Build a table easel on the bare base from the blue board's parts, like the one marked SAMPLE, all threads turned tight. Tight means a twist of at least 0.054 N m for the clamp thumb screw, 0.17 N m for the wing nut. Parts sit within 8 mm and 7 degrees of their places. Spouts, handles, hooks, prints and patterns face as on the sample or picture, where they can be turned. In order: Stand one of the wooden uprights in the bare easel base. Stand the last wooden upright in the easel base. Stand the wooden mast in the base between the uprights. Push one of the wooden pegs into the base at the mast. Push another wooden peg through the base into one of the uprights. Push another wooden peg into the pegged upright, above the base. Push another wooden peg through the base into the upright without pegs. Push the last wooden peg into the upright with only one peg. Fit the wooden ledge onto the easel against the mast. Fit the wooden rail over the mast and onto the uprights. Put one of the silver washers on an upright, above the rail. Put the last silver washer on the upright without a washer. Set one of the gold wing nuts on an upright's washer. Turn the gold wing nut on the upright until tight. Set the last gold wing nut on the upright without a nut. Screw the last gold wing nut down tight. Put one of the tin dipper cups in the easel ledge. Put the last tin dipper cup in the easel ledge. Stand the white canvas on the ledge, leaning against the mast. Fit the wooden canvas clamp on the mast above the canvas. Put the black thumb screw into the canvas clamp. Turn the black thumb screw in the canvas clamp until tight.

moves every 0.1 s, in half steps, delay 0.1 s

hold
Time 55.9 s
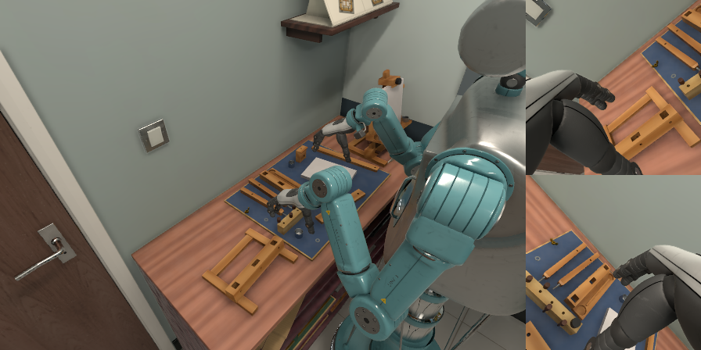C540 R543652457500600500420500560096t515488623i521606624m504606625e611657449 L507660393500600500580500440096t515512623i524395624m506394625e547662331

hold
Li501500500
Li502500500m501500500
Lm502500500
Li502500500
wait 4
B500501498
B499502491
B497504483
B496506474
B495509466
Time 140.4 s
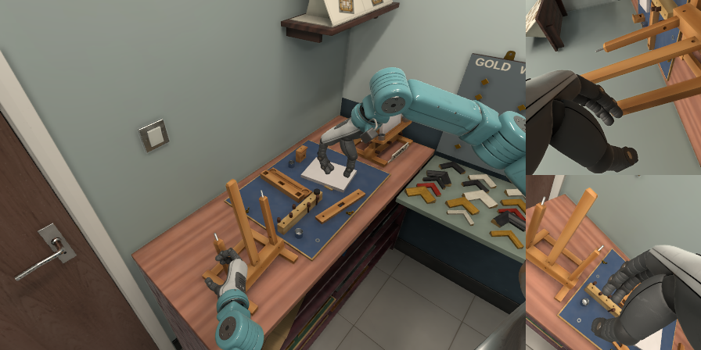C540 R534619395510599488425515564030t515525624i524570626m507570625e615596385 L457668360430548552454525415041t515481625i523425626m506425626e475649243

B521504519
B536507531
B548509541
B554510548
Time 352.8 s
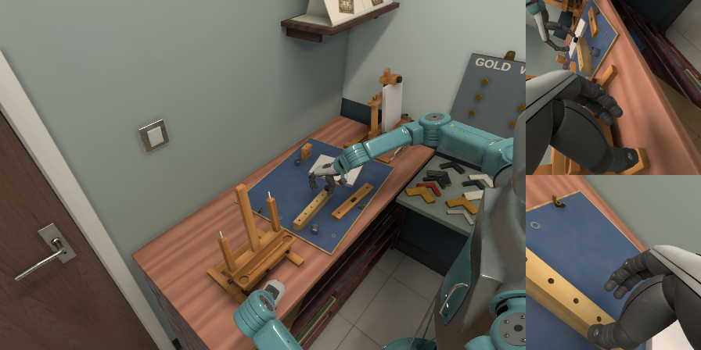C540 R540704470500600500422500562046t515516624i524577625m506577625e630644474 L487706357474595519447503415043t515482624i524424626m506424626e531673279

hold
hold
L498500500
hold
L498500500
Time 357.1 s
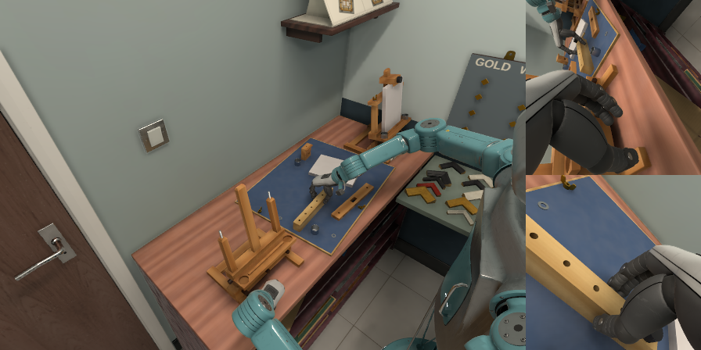C540 R540717470500600500422500562023t515528624i523565626m507566625e628649473 L487705358474595519447503415043t515482624i524424626m506424626e531672280

R477500489500502500500t506537484i498481493
R473500488500502500500
R471500488500502502500
R475500489500504500500
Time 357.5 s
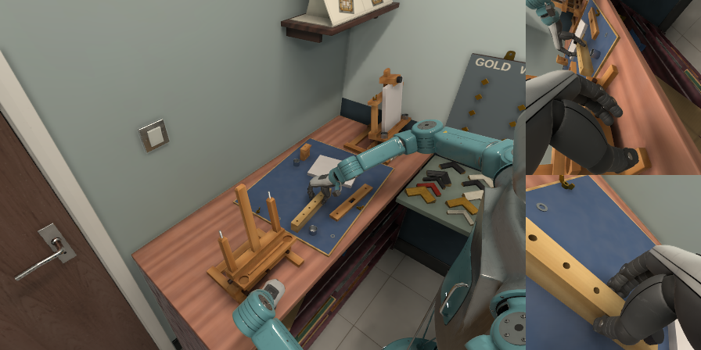C540 R537717469501600500423501564023t514526624i523564625m507564625e624650471 L487705358474595519447503415043t515482624i524424626m506424626e531672280

R477500489
R477500489500502502500
R479500491
R486500493
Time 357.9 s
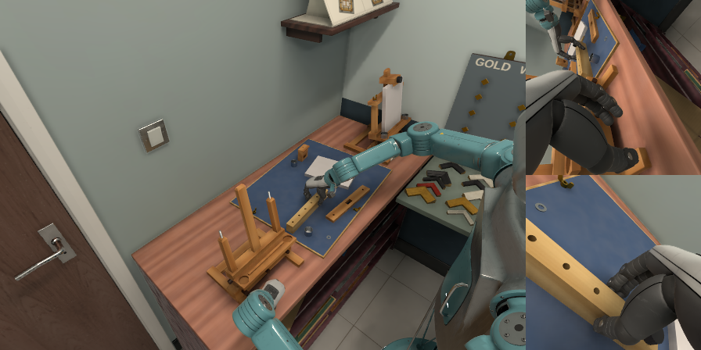C540 R533717468501600500425500566023t514526624i523564625m507564625e620650469 L487705358474595519447503415043t515482624i524424626m506424626e531672280

R492500494500500500500t508539483i498483494
hold
hold
hold
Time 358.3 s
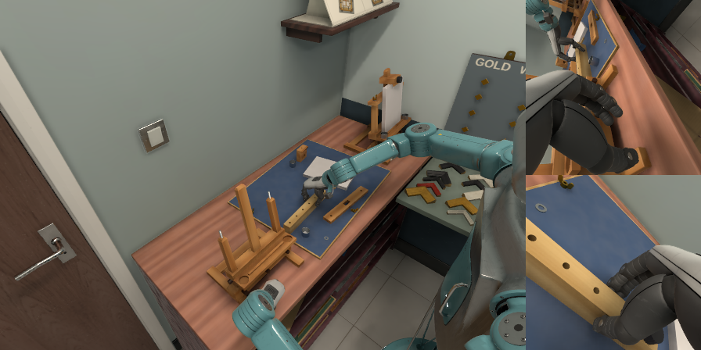C540 R532717467501600500425500566023t514526624i523564625m507564625e619651468 L487705358474595519447503415043t515482624i524424626m506424626e531672280

R498500498t504521494i499491497m499491497
R500500500t499500500i500499500m500499500
Rt500499500i500501500m500501500
R502500502t500498500i500501500m500501500
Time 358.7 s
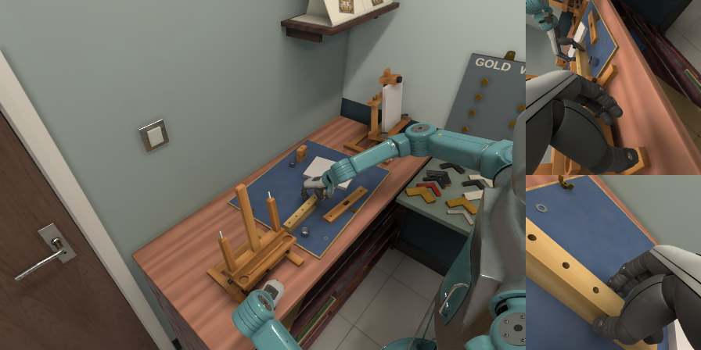C540 R531717467500600500425500566025t514525625i523565626m508565625e619651468 L487705357474595519447503415043t515482624i524424626m506424626e531672280

Rt500499500i500502500m500502500
Rt500498500i500502500m500502500
R500492500t500493499i500509499m500509499
R500478500t501491500i500511500m499511500
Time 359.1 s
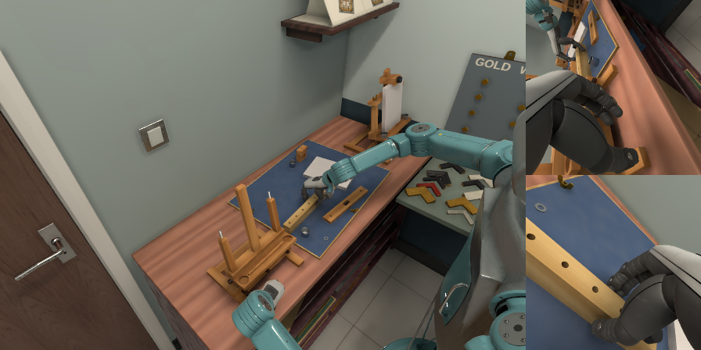C540 R532717467500600500425500566030t514523625i523567626m508568626e619651469 L487705357474595519447503415043t515482624i524424626m506424626e531672280

R500458500t501494500i500509500m499509500
R504446498m499504500e507470510
R521440489500496502500e521466517
R543446481498494504500
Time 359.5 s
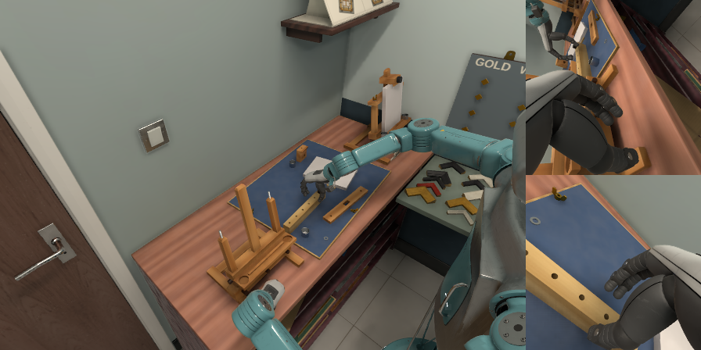C540 R532707467500600500425500566047t515516624i523577626m507578625e620647470 L487705358474595519447503415043t515482624i524424626m506424626e531672280

R571468482494496508500
R592492491491500515500
R603516506487506519500
R605530520485510517500
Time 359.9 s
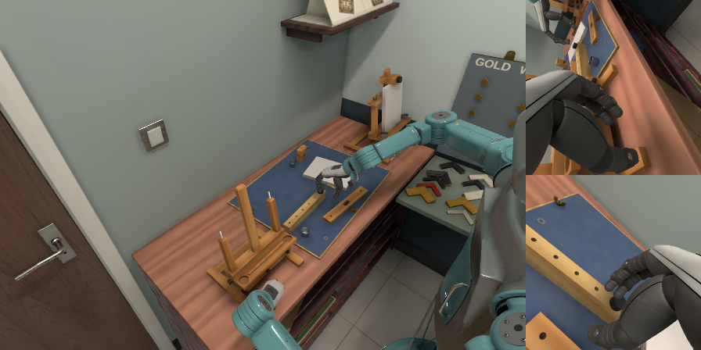C540 R548702464491600496424496565047t515516624i524577626m507578625e636644476 L487706358475595519447503415043t515482624i524424626m506424626e531672280

R600534532489514511500
R590532539492516504500
R566524532494512500500
R543516523496508498500
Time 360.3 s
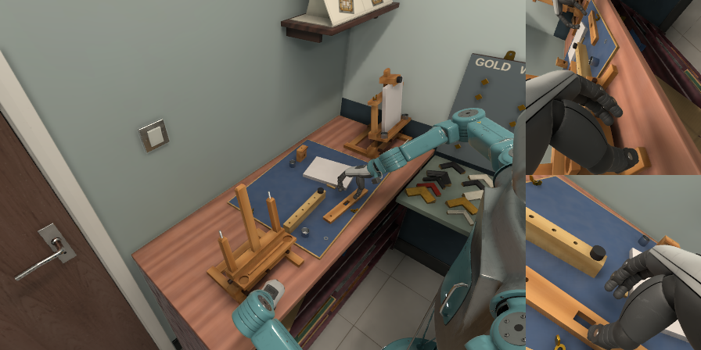C540 R568709471483598490431495572047t515516624i523577626m506578625e660644477 L487705357475595519447503415043t515482624i524424626m506424626e531672280

R521508511
R506504504
hold
hold
hold
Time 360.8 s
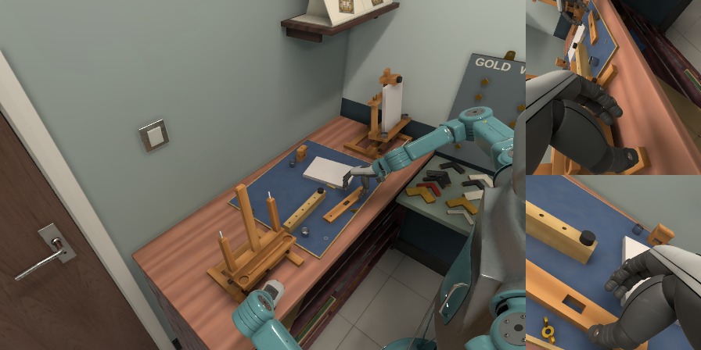C540 R572710473484598489433497574047t515516624i523577626m506578625e665643476 L487706357474595519447503415043t515482624i524424626m506424626e531672280

hold
R498500500
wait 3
R498512500
R496524498
R496532496e486508501
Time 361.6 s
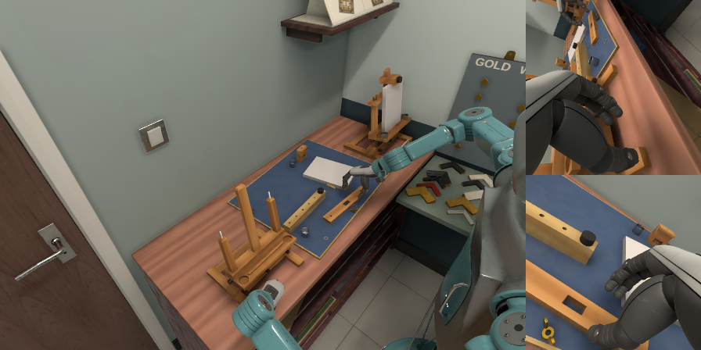C540 R571711473484598490433497574047t515516624i523577626m506578625e664643476 L487705357474595519447503415043t515482624i524424626m506424626e531672280

R496532496e486508501
R496528498e488508501
R496524498
R498516498 L500500500
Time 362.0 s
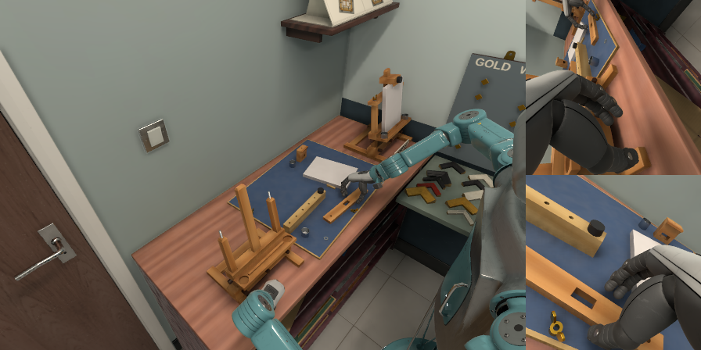C540 R571718472484598490433497574047t515516624i523577626m506578625e661645476 L487706357475595519447503415043t515482624i524424626m506424626e531672280

R498510498
hold
hold
hold
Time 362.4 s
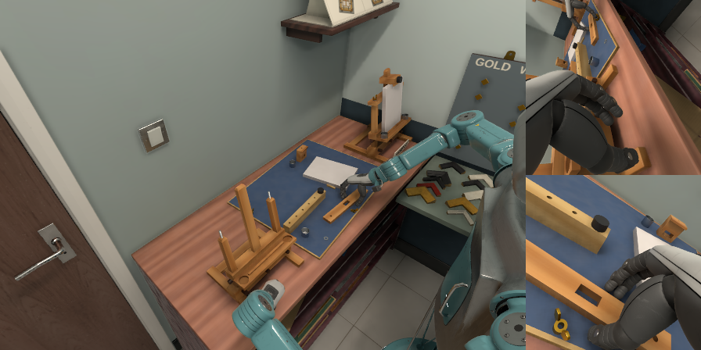C540 R570720472484598489433497574047t515515624i523577626m506577625e660646476 L487706357474595519447503415043t515482624i524424626m506424626e531672280

Rt501506500i500495500m500495500
hold
Ri500494500
Rt500506500i500494500m500495500
Ri500494500m500495500
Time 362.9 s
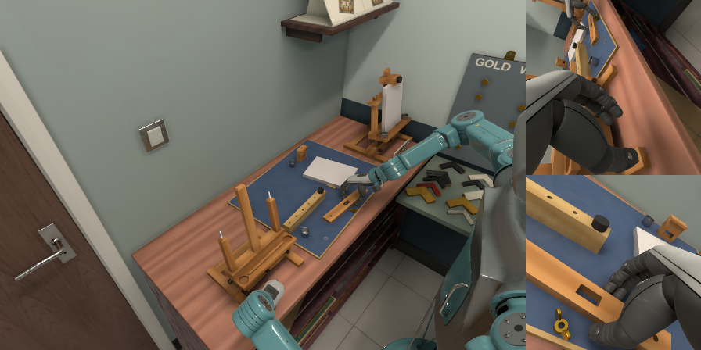C540 R570720472484598489433497574040t515518625i523573626m506573625e660646476 L487706357474595519447503415043t515482624i524424626m506424626e531672280

Rt500505500i500499500
Rt500506499m500495500
R500504502t500502499m500495500
Rt500505499i500496499m500499499
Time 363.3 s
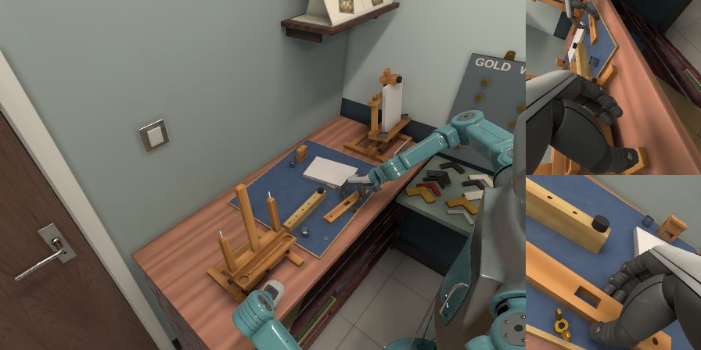C540 R570720471484598489433497574036t515519625i524570626m507569625e660646476 L487706357474595519447503415043t515482624i524424626m506424626e531672280

Rt501512498i500492499m500496499
Rt502520496i499490498m499494498
Rt502521496i499491498m499492498
Ri499490497m499491497
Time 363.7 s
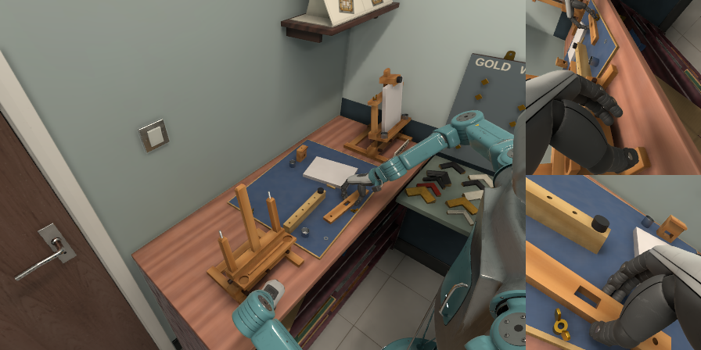C540 R570720472484598490433497574033t515521624i524568626m507568625e660646476 L487706357474595519447503415043t515482624i524424626m506424626e531672280

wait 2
R502496500
R502484500
R500464500t501517496i499492498m500493498
R498448500t501514497i499493498m500494498
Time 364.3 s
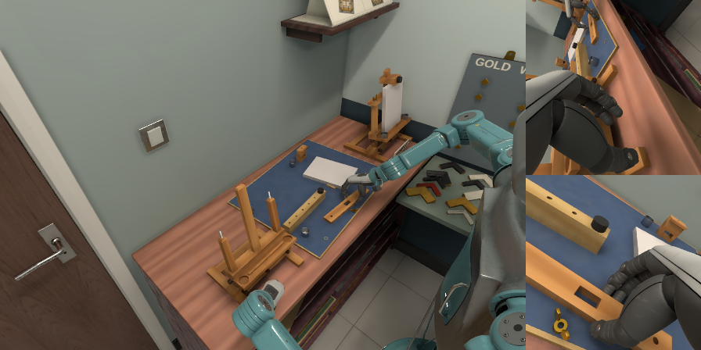C540 R570719472484598490433497574032t515521624i524568625m506568625e661646476 L487706358475595519447503415043t515482624i524424626m506424626e531672280

R500440500
R496434500t502516497i499492498m500493498
R486422495498504500500t502518496i499491498
R471410490496506498500t502520495i498490497m500492497
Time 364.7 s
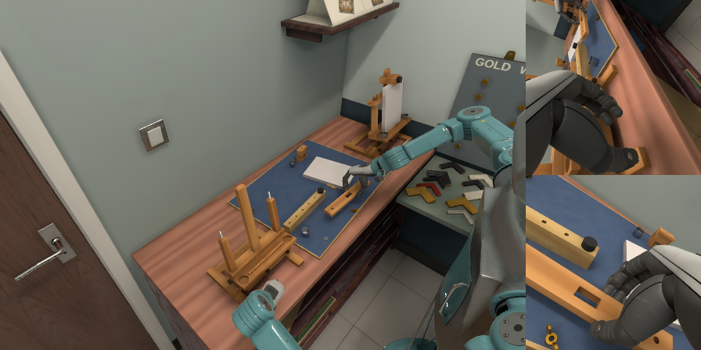C540 R570707472484598490433497574032t515521624i524568625m506568625e663642477 L487706358474595519447503415043t515482624i524424626m506424626e531672280

R461404488496506496500
R459402488496506496500e452472507
R457402489496506496500
R455402489496506496500
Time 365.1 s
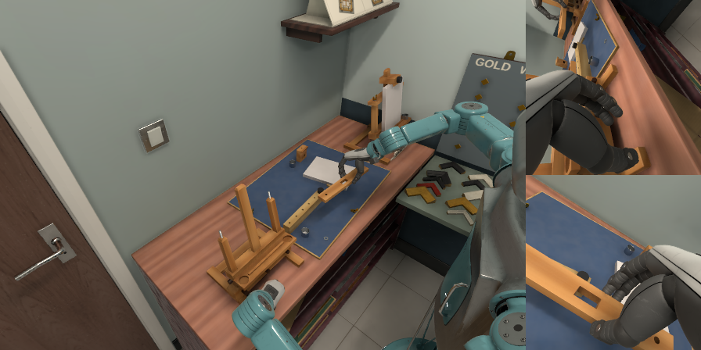C540 R563687469485598487436500577032t515521624i523568625m507568625e656637478 L487706358474595519447503415043t515482624i524424626m506424626e531672280

R453404489496506496500
R453404489496506498500
R451404489496506498500
R451404491496506498500e431454486
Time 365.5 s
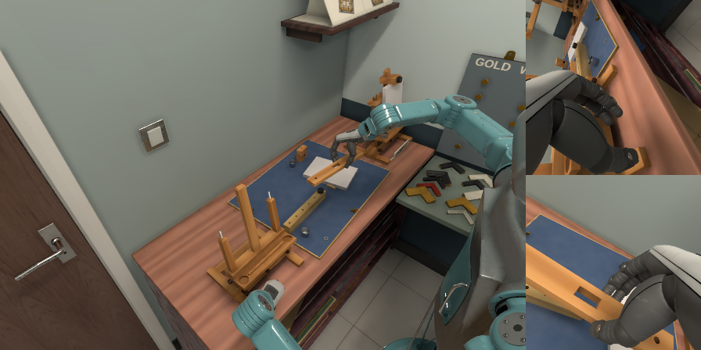C540 R553666467487598485440504580032t515521624i523568625m507568625e643631478 L487706358474595519447503415043t515482624i524424626m506424626e531673280

R451404491496506498500e435448482
R453404491498506498500
R453404489498506498500
R453406489496506496500
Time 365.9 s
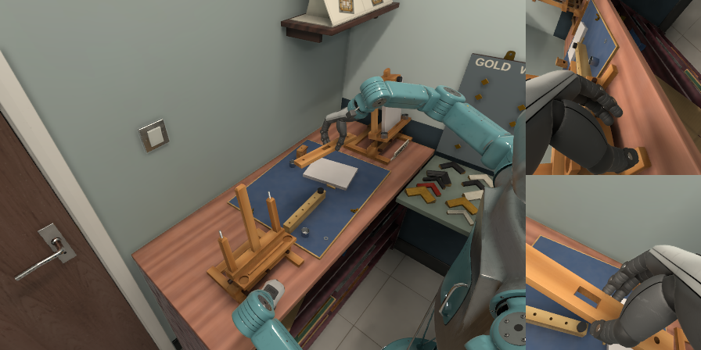C540 R543646465488598483443508582032t515521624i523568625m507568625e629621474 L487705358474595519447503415043t515482624i524424626m506424626e531672280

R455408489496506496500
R459416490498506498500
R470436494
R480460497500504500500
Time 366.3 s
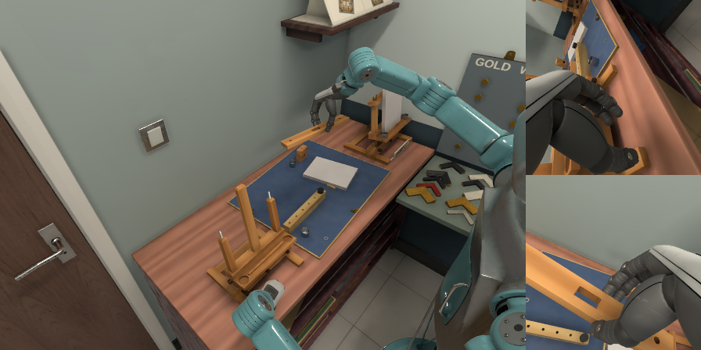C540 R534626462490598480447512584032t515521624i523568625m507568625e615610466 L487706357474595519447503415043t515482624i524424626m506424626e531672280

R492482500
R498494500
hold
hold
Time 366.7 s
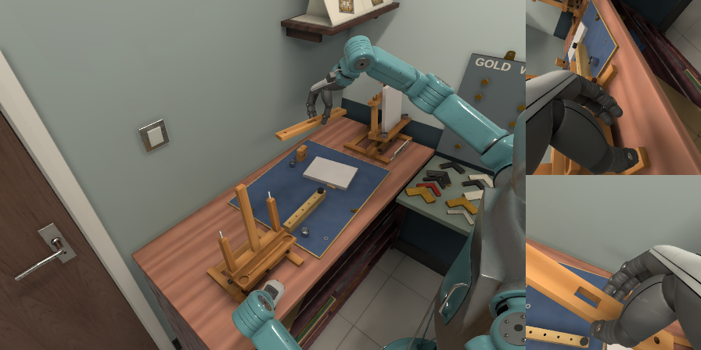C540 R531621462490598480449512585032t515521624i523568625m507568625e612607463 L487706358474595519447503415043t515482624i524424626m506424626e531672280

B501502504
B504507518
B507515535
R494500494 B510521550
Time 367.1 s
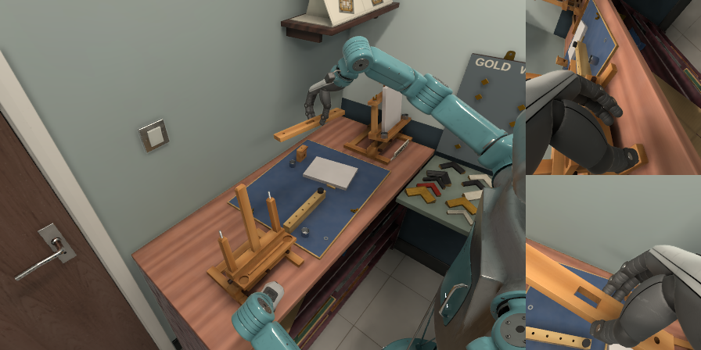C540 R528621460490597480447512584032t515521624i523568625m507568625e608607462 L486705354474595518449503414043t515482624i524424626m506424626e531672277

B512524559
B512525561
B511523555
B509518543
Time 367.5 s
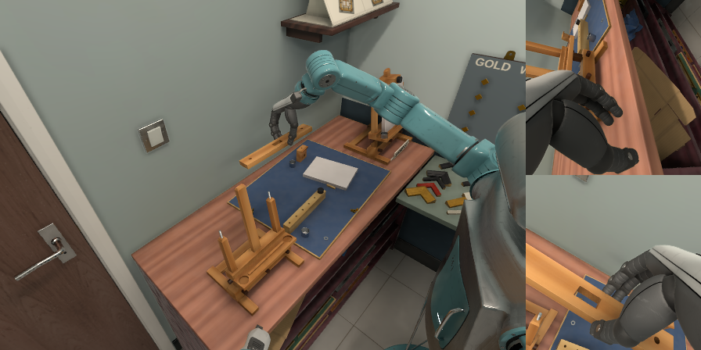C540 R500621432494598479434512574032t515521624i523568625m507568625e579607448 L476706321471595514464503407043t515482624i524424626m506424626e535672253

B506511527
Lt500499500
hold
hold
